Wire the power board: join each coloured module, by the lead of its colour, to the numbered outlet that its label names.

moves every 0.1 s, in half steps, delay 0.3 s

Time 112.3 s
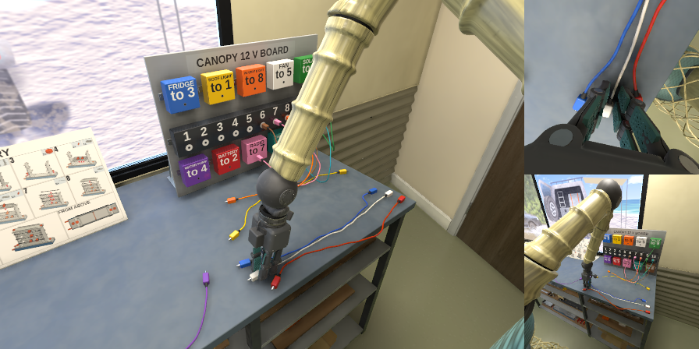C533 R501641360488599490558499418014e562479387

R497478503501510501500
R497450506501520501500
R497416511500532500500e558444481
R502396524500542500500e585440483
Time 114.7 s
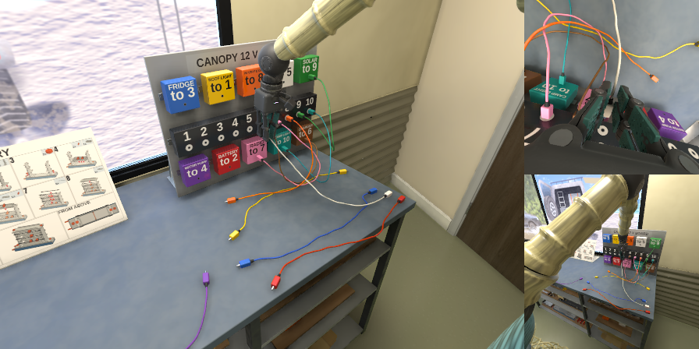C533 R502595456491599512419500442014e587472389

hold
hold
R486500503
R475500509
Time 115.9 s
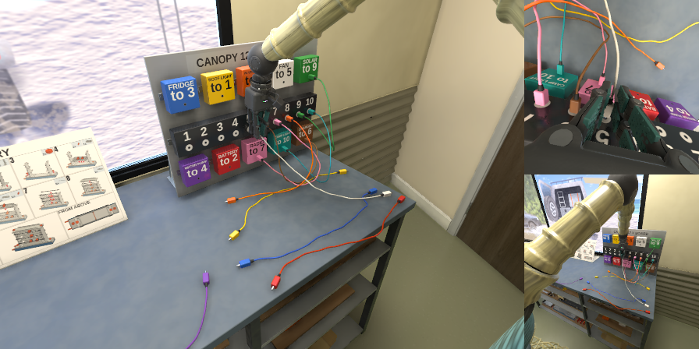C533 R495595460491599513418500442014e581476391

R480502531
hold
R485502524509502506500
hold
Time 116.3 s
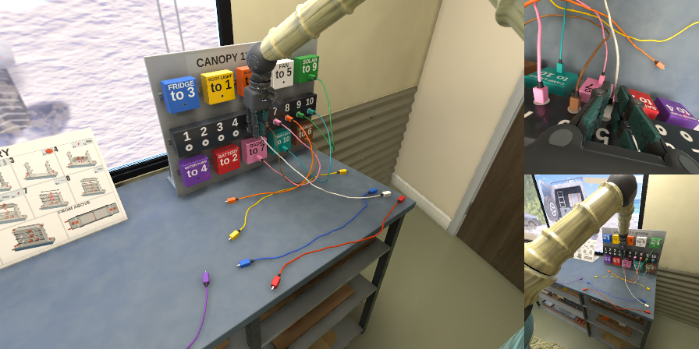C533 R494595462491599512419500442014e580477391

R485502524
hold
R492502514506502503500
R499500501501500501500
R501500496500500500500
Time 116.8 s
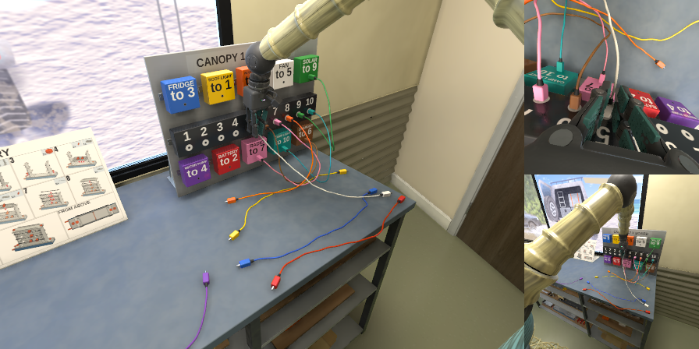C533 R494595462491599512419500442014e580477391

hold
hold
R499500496500500500512
hold
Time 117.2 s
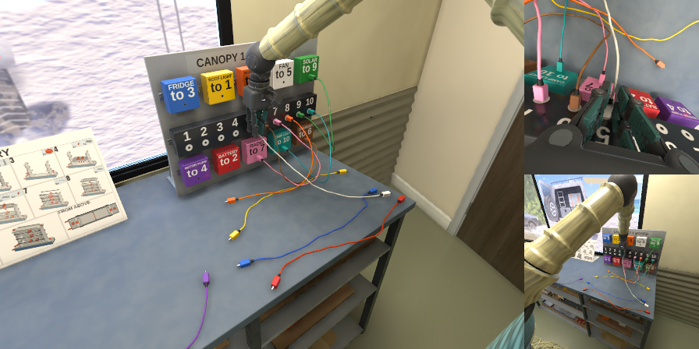C533 R494595462491599512419500442014e580476391

hold
hold
hold
hold
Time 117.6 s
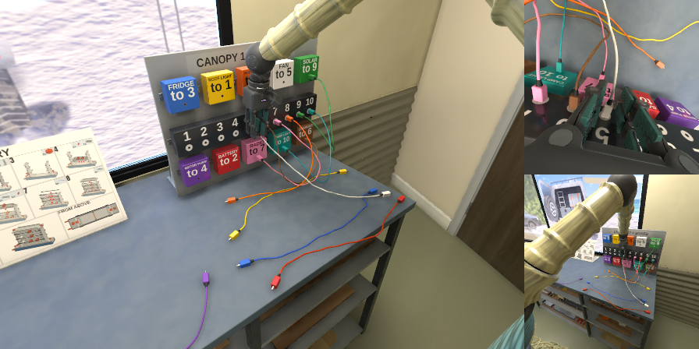C533 R494595461491599512419500442026e580476391

R507476490500510500496e510482490
R517456474500522500500
R536448449500534500500
R556456429500544500500
R583478427500552500500e525420438
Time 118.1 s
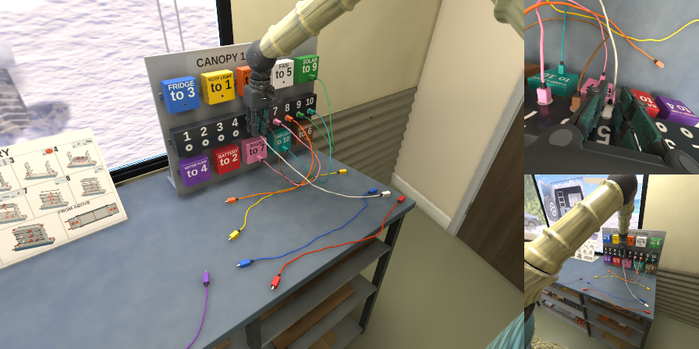C533 R496591459492599513414500448022e582471388

R604504440500554500500
R619524457497554500500
R621532468497554500500
R621534474499554499500
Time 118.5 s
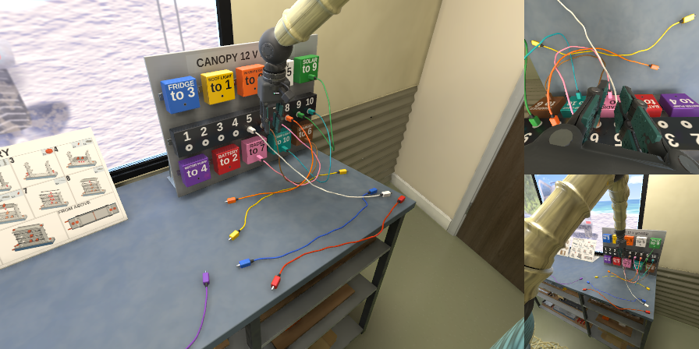C533 R513586445497599516402500482022e587455375

R623536478499552499500e508480477
R622538482499550499500e511488486
R624540485499550499500e507492490
R624540485499552499500e503494494
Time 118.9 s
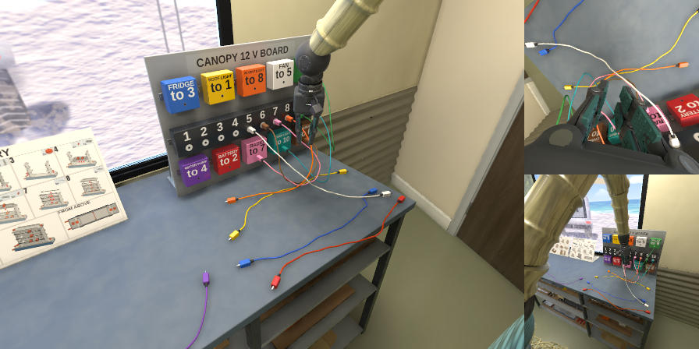C533 R539593440503599516402499522022e590447368

R622538482499552499500e503498500
R619540482499550499500e503504506
R617546484500550497500e501512513
R609556487500552497500e494522523
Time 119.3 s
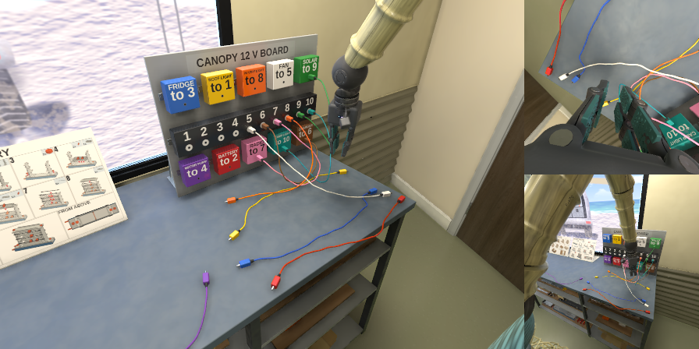C533 R566601436508599513418499557022e592446366

R593564488499552499500
R572574490500550500500
R557580491501548499500
R535578493500542497500
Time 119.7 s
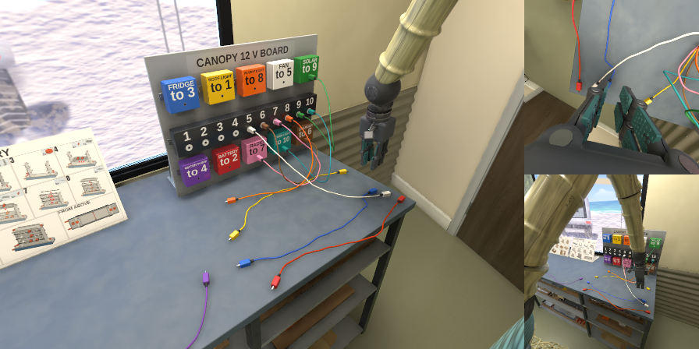C533 R589613433513599508446500584022e593451371

R516568496499532499500
R506540497500518500500
R501512499
R499498499
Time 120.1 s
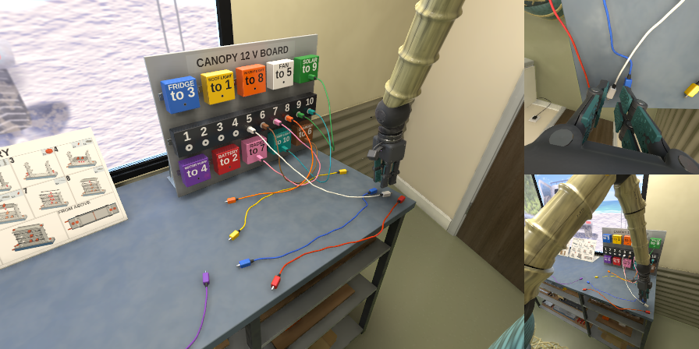C533 R597629432515599503474501597022e587462382

hold
hold
hold
hold
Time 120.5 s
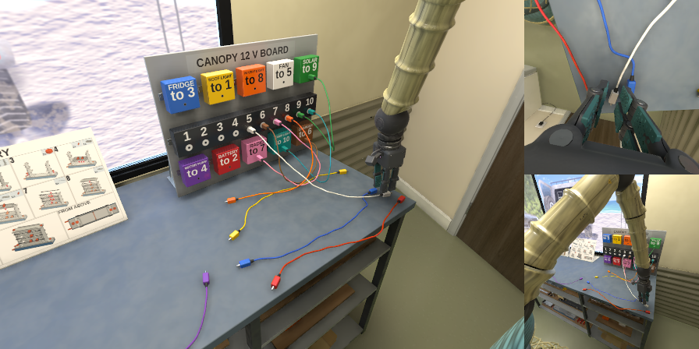C533 R598631432515599504477500597022e586464383

hold
hold
hold
R502498518500510500500
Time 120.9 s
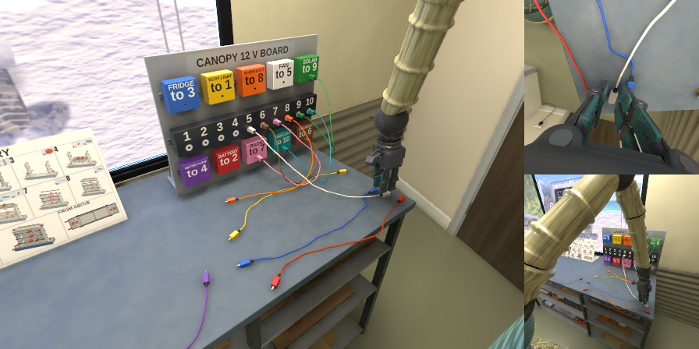C533 R598631432515599504477500597022e586464383

R503496540500518500500
R503496551500522500500e510516516
R503498548500522500500e510518516
R503498531500516500500
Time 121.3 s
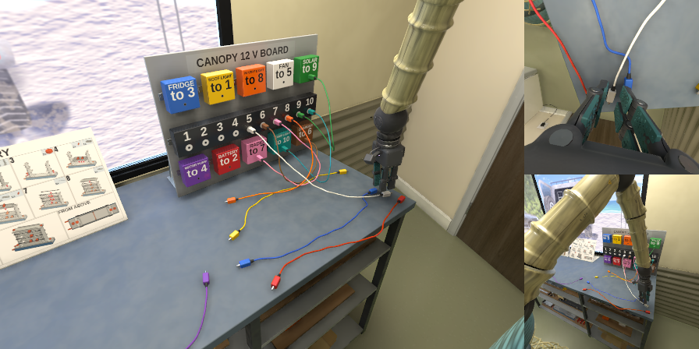C533 R598631436515599503483500599022e586465384

hold
hold
R499498499
hold
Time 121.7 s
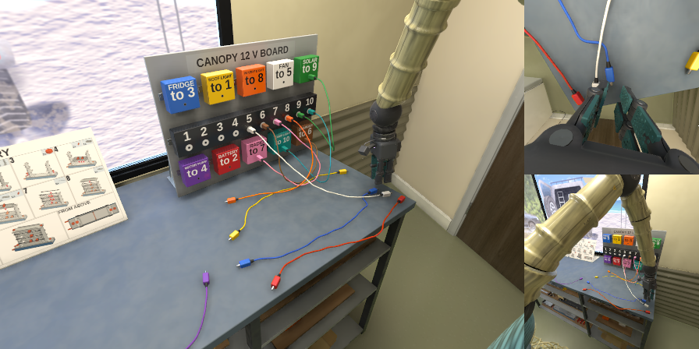C533 R599631443516599500494501600022e588468386

hold
hold
hold
hold
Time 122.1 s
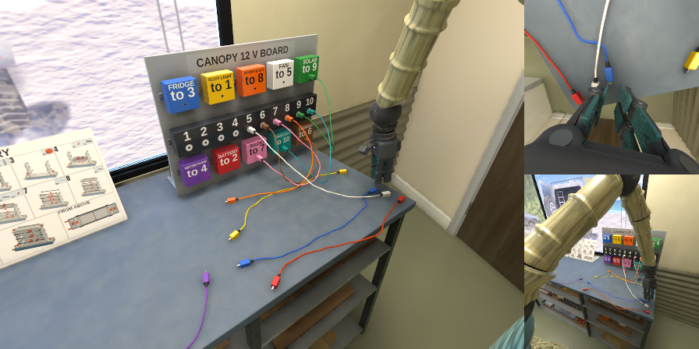C533 R598631443516599501494500600022e588468386

hold
R501496490500512500504
R504494479500524500500
R508492466500536500500
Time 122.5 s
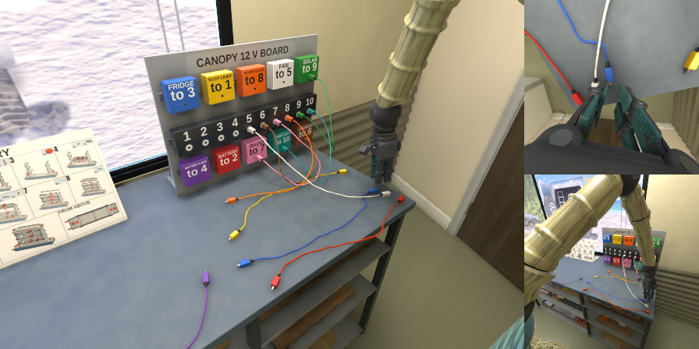C533 R598630443516599501494500600022e588468386

R511490458500548500500
R512488453500554500500
R512488450500556500500
R514490449500558500500e493484487
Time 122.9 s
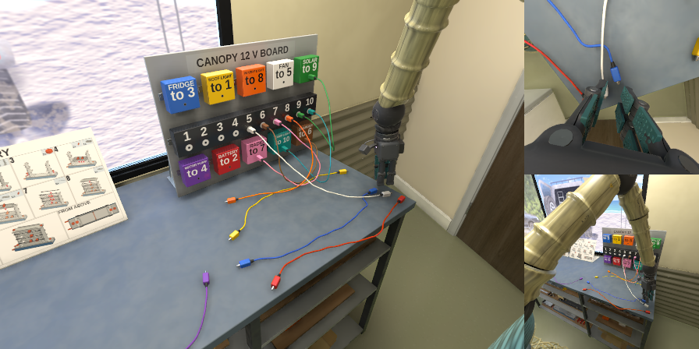C533 R600629437515599497520500598026e584466384

R512490450500558500500e496484487
R512490453500556500500e496486487
R511492455497556500500
R510494459497554500500
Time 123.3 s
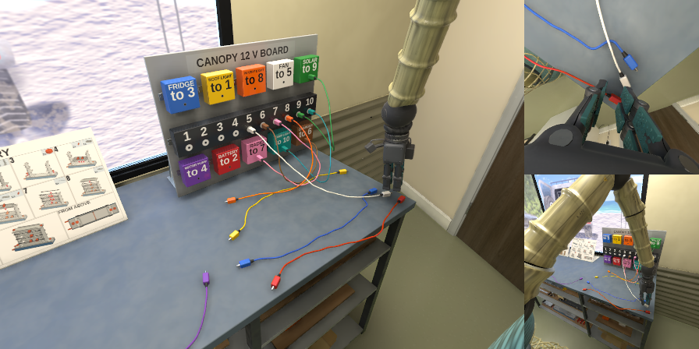C533 R603627426513599491559499581026e582462381

R508500463500552500500
R507508470500552500500
R506514475500550500500
R504518484500542500500
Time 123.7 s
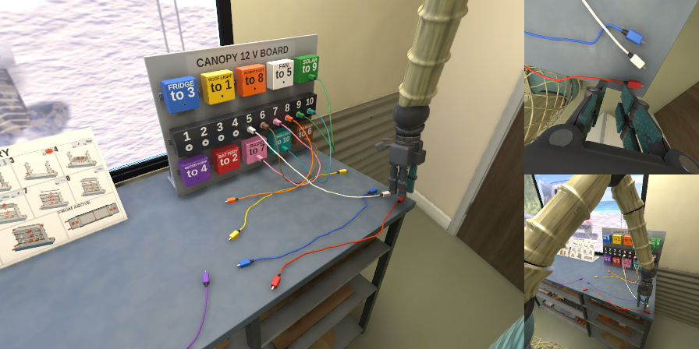C533 R605626418508599487587500550026e581460379

R501518493500532500500e510514513
R499512496499518501500e510510510
R500504497e504504504
R500500497500500500500
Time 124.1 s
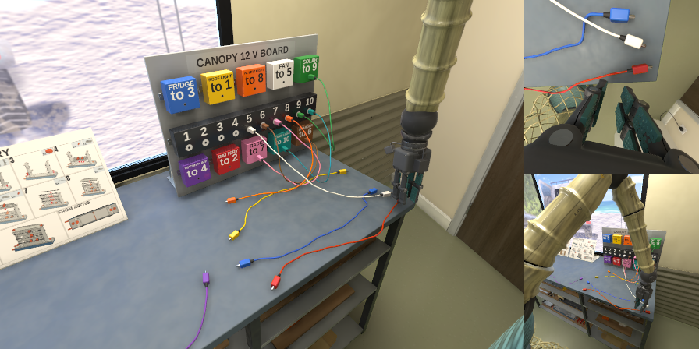C533 R606629414504599485598500520026e582462381

hold
hold
hold
R499500504500490500496
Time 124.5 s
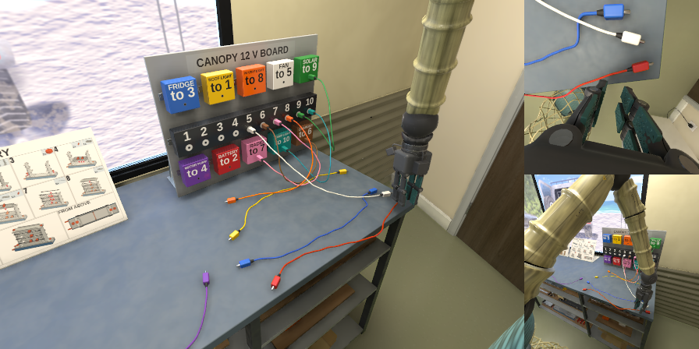C533 R606630414503599485598500518026e582463381

R494500509500480500500
R492498511500470500500
R493498513500464500500
R493498513501462499500
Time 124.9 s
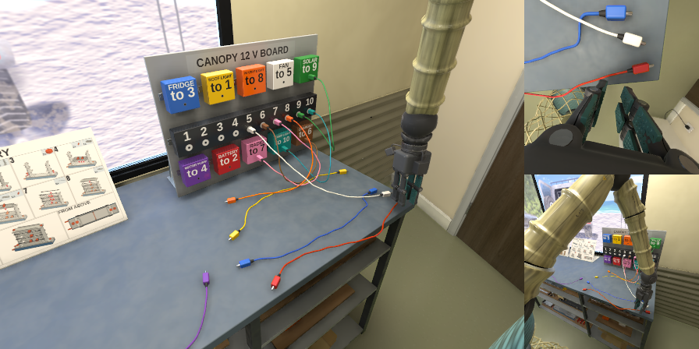C533 R606630415504599485597500525022e582463382

R493500513501462499500e501500501
R492500514500462500500e506500500
R492500514500462500500e503500500
R492500514500462500500
